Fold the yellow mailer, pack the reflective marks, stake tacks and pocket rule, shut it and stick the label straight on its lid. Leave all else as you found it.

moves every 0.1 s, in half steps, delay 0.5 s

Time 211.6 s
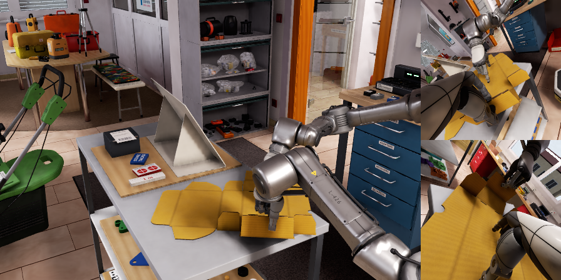C523 R541674522482598505457497410076t508486631i516610635m507547580r489543572e618639606 L536657468500600500497500400000t518458621i520445622m507452568r489453561e589631383

L494510463527500496500t503474487
L495512465527500496500t503474486
L495514469528500498500t503474486
L496516471530500497500t503474486
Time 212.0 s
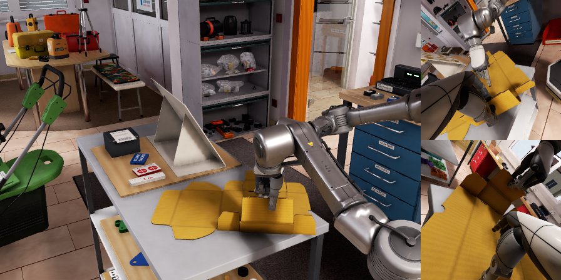C523 R541674522482598505457497410076t508487632i516610635m507547580r489543572e618639606 L537651477499599486498486401000t518458621i520445622m507452568r489453561e583624392

L496516471529500496500t503475487
L496514477521500497500t501488495i502511493
Lt500501500i500501500
Li500499500
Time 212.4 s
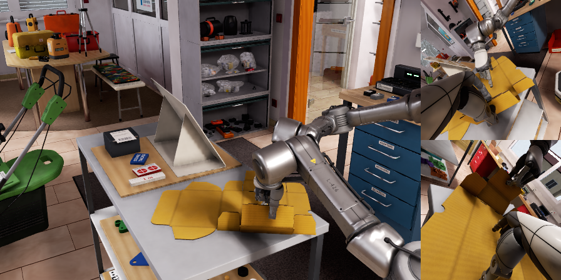C523 R541674522482598505457497410076t508487632i516610635m507547580r489543572e618639606 L536653471501600504498504400000t518458622i520445622m507452568r489453561e589631384

Lt500501500
L499500503500500500500t500500499i500499500
Lt500501500i500498500
Lt499505500i499494500m500500501r500501501
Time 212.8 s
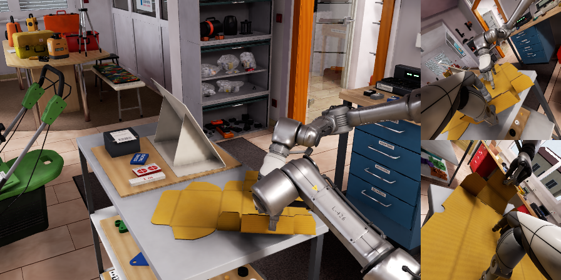C523 R541674522482598505457497410076t508487632i516610635m507547580r489543572e618639606 L536656466503597523498523403000t518458622i520445622m507452568r489453561e595638378

Lt499507500i498491500m500501506r500502505
Lt499505500i498493501m500502508r500501506
Lt500501500i499497501m500502508r500501506
L501486497t500502500i500497501m500500502r500501505
L500464491t500501500m500500502r500502504
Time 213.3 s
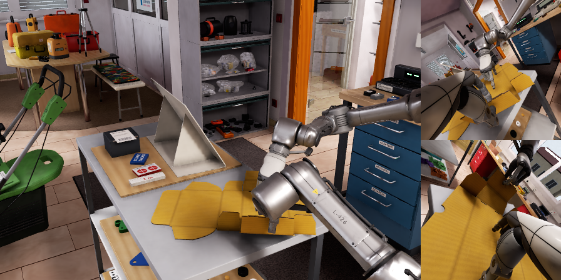C523 R541674522482598505457497410076t508487632i516610635m507547580r489543572e618639606 L535656466502597524498524403000t518461622i520443623m507452568r489453561e596638378

R502508505 L499450487t499503500i499497500m500500502r500501503
R502482505t501509502i502485503 L498446486t500501500m500500504
R499466512497502499500t501509503i502486503 L505454498t499504500i499496500r500500501
R497466521496504500500t500504502i500493501 L517468512496498502500t500501500i500499500
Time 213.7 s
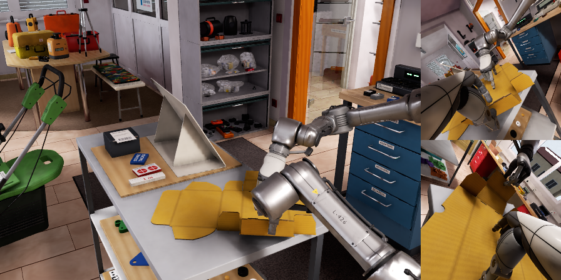C523 R541674522482598505457497410076t508487632i516610635m507547580r489543572e618639606 L535656466502597524498524403006t517467622i518434623m507454576r489455567e596638378

R495478528496504500500i498507499 L522480523495496504500t499504500i499496500
R494486531497504497500t500499500i498510498 L520486528497494503500t500501500i500499500
R491486533497504497500t500501499i498507498 L511494530496494502500t499504500i499496500
R490486531495506498500 L506500532496496502500t500502500i500498500
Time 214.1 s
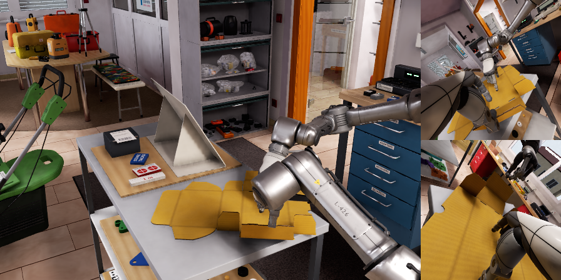C523 R541673523483598505457497410067t509492633i518603637m507547580r489543572e618639607 L535648463502597524498524403010t517468622i518431624m507454578r489456571e595634377

R492488530496506500500t501502499i500503498 L505502535497496503500t500503500i500496500
R492486530497506499500t500503499i500504498 L505502535497496503500
R491486528497504499500t501505500i500501498 L505502535495496504500t499503500i499497500
R491488528497504499500t500501500 L502502534495494504500
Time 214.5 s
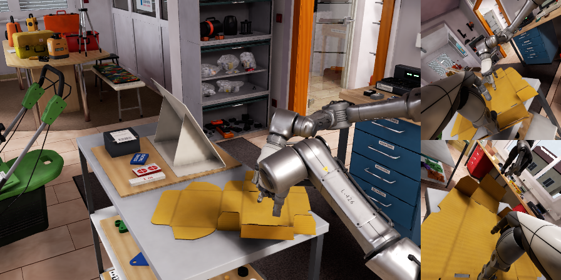C523 R540668528484599503455495411064t509495635i517603637m507547580r489543572e619635610 L538642467500598522500522402015t516471622i518427624m507453580r489457571e594631376

R491490528496506500500t500513501i500495501m500500498r500500498 L502504534497494503500t499503500i499497500
R488492527495506498500t500503500i500505499m500500499r500500499 L503502536497494503500
R487494526497504497500t501504500i500501499m500499500 L503502536497496503500t500503500i500497500
R485498525497504499500t500502499i500497498m500500501r500500501 L502502534497496503500t500502501i500500499
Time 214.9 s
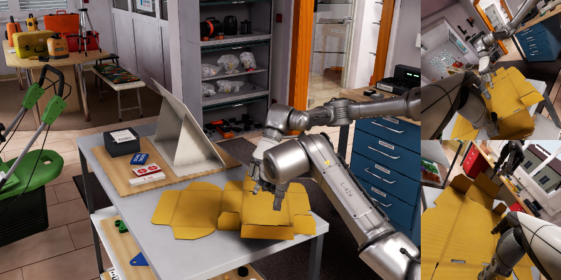C523 R538665534485599500451493413060t510498634i516601637m507547580r489543572e621633613 L538643474498598519503519402019t516474622i517424624m507453580r489457571e592631380

R484500523497506499500t501504498 L503504531495496504500t500503500i500498500
R484504523497506499500t501504497i500495499 L503504531495494504500t499504502i500498501
R481506522496504500500t501505495i500493496e495496498 L503508531497494503500t499503501i499496501
R479510521496504500500i500495498 L504512529497496503500t499504503i500497502
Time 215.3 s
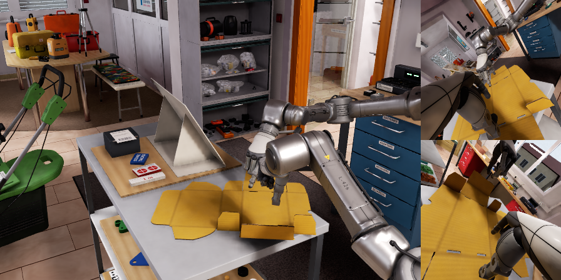C523 R535663540486599498448491415051t511506634i516601637m507547579r489543571e623632615 L538644481495599516507516402024t515477622i517421624m507453580r489457571e589632384

R479510521497506499500t501505495i500495495 L504514523497496503500t500502501
R479510521497506499500t501503496i500495495 L503518521497494503500t499504503i500497503
R480510518497504499500t501504495 L504522518497494503500i500496503
R480510518496504500500t501503496i500496495 L505524515495496502500t499506505i500495505
